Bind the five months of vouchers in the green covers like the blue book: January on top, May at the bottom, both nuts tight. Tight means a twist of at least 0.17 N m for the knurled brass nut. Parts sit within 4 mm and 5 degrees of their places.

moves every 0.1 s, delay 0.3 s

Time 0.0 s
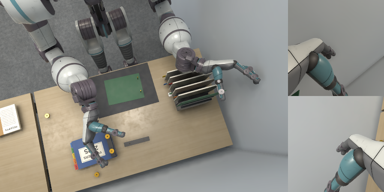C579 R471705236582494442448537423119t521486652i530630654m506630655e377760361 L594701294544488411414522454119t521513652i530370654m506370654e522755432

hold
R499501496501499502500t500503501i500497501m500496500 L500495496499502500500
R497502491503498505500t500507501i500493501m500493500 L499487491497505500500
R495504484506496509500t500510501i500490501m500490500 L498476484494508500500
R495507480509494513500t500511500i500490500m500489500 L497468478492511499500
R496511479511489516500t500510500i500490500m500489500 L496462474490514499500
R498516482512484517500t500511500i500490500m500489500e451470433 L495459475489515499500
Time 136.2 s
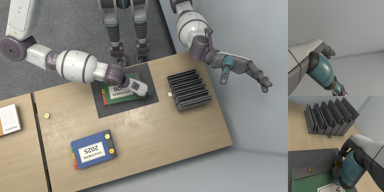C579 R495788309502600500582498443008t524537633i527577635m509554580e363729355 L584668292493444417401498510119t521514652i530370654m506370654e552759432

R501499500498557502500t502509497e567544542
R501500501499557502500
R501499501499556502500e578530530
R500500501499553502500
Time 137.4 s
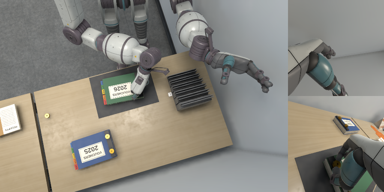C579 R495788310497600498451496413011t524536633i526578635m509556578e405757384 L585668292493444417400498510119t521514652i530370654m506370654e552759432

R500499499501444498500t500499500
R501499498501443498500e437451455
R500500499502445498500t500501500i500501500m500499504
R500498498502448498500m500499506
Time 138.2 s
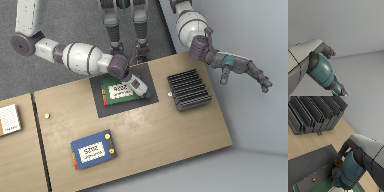C579 R495789309500600497578498438014t524534633i526582635m509555582e363729356 L584668292493444417400498510119t521514652i530370654m506370654e552759432

R501498498503463499500m500500505
R501499498502463499500m500500504
R502500499502462499500e525480469
R502499500502459500500
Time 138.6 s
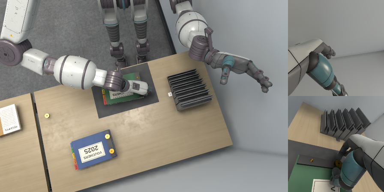C579 R495788309501600499600499491014t524534633i526582635m509554589e361711337 L584668292493444417400498510119t521514652i530370654m506370654e552759432

R503498500502456500500
R503499501501453500500e545496476
R503499500501451500500
R503499500501462501500
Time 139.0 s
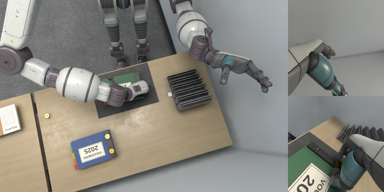C579 R495788309502600502586497551014t524534633i526582635m509554592e374703322 L584668292493444417400498510119t521514652i530370654m506370654e552759432

R502499500501481501500
hold
hold
hold
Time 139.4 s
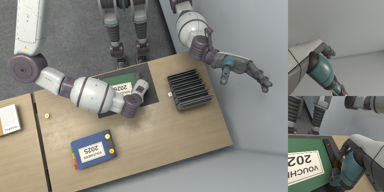C579 R496788309501600503545496589014t524534633i526582635m509554592e389702315 L585668292493444417400498510119t521514652i530370654m506370654e552759432

R501500501500502500500t500504500i500497501
R502500501500506500500t500505500i500496501
R501500501500516500500i500495500e483500505
R499500501500528500500t500500499i500498499
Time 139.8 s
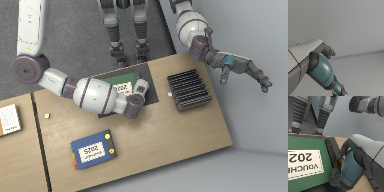C579 R496788309501600504543496590014t524534633i526582635m509554592e389702315 L584668292493444417400498510119t521514652i530370654m506370654e552759432

R498500501499539500500t501508496i501493496m500500498
R498500501499545500500t503516492i503486492m500499496
R498499501499545499500t503520491i503483491e459500522
R499499501499541498500t503518492m500500496e464506525
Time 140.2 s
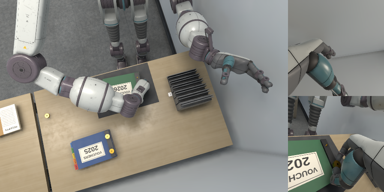C579 R497788309501600503562497579009t523536634i526578635m509554592e383702317 L585668292493444417400498510119t521514652i530370654m506370654e552759432

R499499501499538498500i503483492m500500496e470517531
R499499501499537499500t503517493m500500496
R499499501499537499500t503516494i503485493m500500496
R500499501499537499500t503514494i503486493m500500496
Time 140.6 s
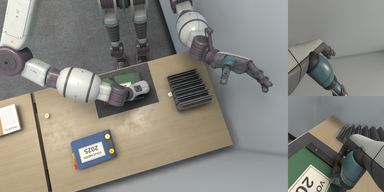C579 R496788309502600501597498523007t524538632i526577635m509554587e365705329 L585668292493444417400498510119t521514652i530370654m506370654e552759433

R500499501499539499500t502513495i502487494m500500496
R500499501499543500500t502511495i502488494m500501497
R500499501499547500500t502510496i502490495m500501498
R500499501498552500500t502509496i502490495m500502498
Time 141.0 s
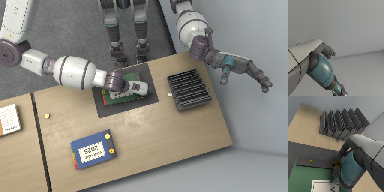C579 R495788309502600500596498471007t524538633i527577635m509554582e360718344 L584668292493444417400498510119t521514652i530370654m506370654e552759432

R500499500498555501500
R500499500498556501500i501491496e555551548
R500499500498557501500
R500499501499557501500e573538536
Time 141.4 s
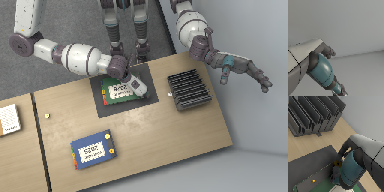C579 R495788309502600499564498423008t524538633i527577635m509555580e366734360 L584668292493444417400498510119t521514652i530370654m506370654e552759432

R499500501499556502500t501509497
R499500501499552502500e574521524
R499499502499544502500t500506498i501495498
R499500502500527502500t500502499i500499499
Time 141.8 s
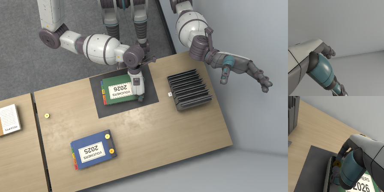C579 R495788310500600498481498402008t525538633i526577635m509556579e397755381 L585668292493444417400498510119t521514652i530370654m506370654e552759432

R499500502500507502500t500500499i500501500
R498500501500486501500t500499500e479496492
R498500500500470501500t500499500i500501500
R498499499500456500500t500498500e436484478
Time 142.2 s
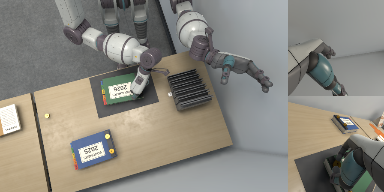C579 R495788310498600498436497423009t525537633i526578635m509556579e414759386 L585668292493444417400498510119t521514652i530370654m506370654e552759432

R499500499500447500500t500497500i500503500
R499500499500444499500t500498500e422467467
R499499499501443498500
R499499499501443498500m500500501
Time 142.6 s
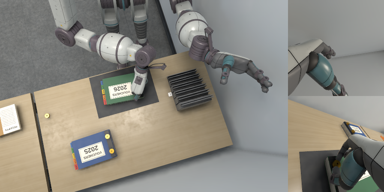C579 R495788310497600497468496405011t525536633i526580636m509556579e400755381 L584668292493444417400498510119t521514652i530370654m506370654e552759432

R500499499501444498500m500499506e446448453
R501499500502447498500m500498509
R500499499502450499500m500499509
R500499499502455498500t499500500m500500506
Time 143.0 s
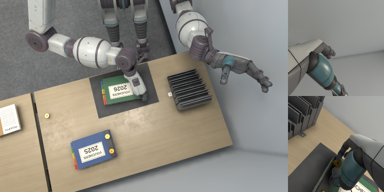C579 R494788309499600496545497411014t525534633i526582636m509556579e372741367 L584668292493444417400498510119t521514652i530370654m506370654e552759432

R500499498503459498500m500500504
R500500499503462499500m500500503
R500499498502463499500
R500499499502463500500m499500502
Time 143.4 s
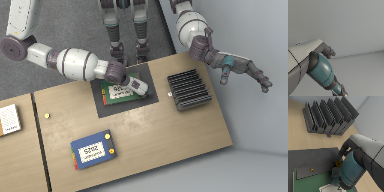C579 R495788309502600498595498468014t524534633i526582636m509554589e360716341 L584668292493444417400498510119t521514652i530370654m506370654e552759432

R501499498502464500500
R502499499502462500500m500500501
R502499500502459500500
R502499500501456500500t500502500i500497499
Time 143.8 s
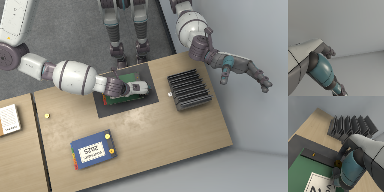C579 R495788309502600500598498519013t524534633i526582636m508554592e366703327 L584668292493444417400498510119t521514652i530370654m506370654e552759432

R502499500501453500500t500505500i500495499
R502499501501460500500i500495500
R503499501501489501500i500501500
R501499502500519501500t501503498i501496498m500500499e483499507
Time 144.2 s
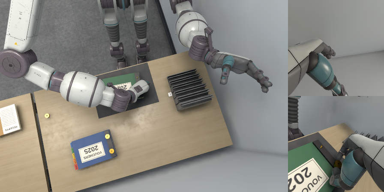C579 R496788309502600502571497570012t524535633i526581635m509554593e380703319 L584668292493444417400498510119t521514652i530370654m506370654e552759432

R499500502500539500500t501512494i502488494m500500496
R498499502500547499500t503520490i504480490
R499499502500545499500m500500496
R499499503499540499500m500500496e467514529
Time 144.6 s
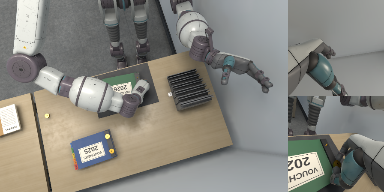C579 R496788309501600502568498573009t524537633i527578635m509554592e378702320 L585668291493444417400498510119t521514652i530370654m506370654e552759432

R500499502499537499500t503517492i501484492m500500496e473529540
R499499502499537499500t503516493i500485493m500500496e478535543
R499500502499538500500t503514494i500487494m500500496
R500500501499539500500t503513494i501487494m500500496
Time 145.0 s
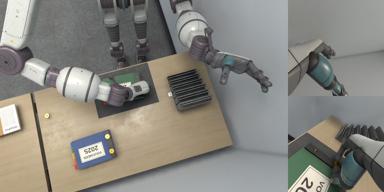C579 R496788309502600501596498527007t523538633i529577635m509554588e367705327 L584668292493444417400498510119t521514652i530370654m506370654e552759433

R500500501499542500500t503511495i502489495m500500496
R500500501498545500500t502510496m500501497
R500499501498549500500i502491496m500501498
R500499501498553500500t501509496
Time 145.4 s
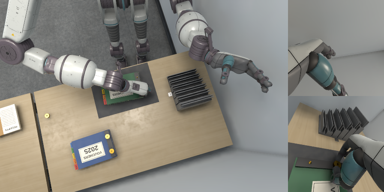C579 R495788309502600500595498468007t524538633i526577635m509554582e361723349 L584668292493444417400498510119t521514652i530370654m506370654e552759432

R500499501498556501500i501492496m500501499e550552555
R501500501498557501500t501508497
R501500500499557501500e571541543
R500500501499557502500i501493497
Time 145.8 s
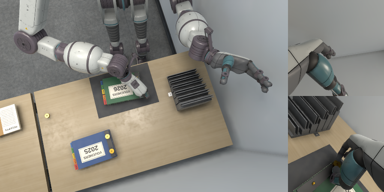C579 R495788309502600499559498420008t525538633i527577635m509555579e368739366 L584668292493444417400498510119t521514652i530370654m506370654e552759432

R500500501499555502500e579525528
R500500501499551502500
R500500501500538502500t500504499i500497499
R500500501500520502500t501500500i500500499
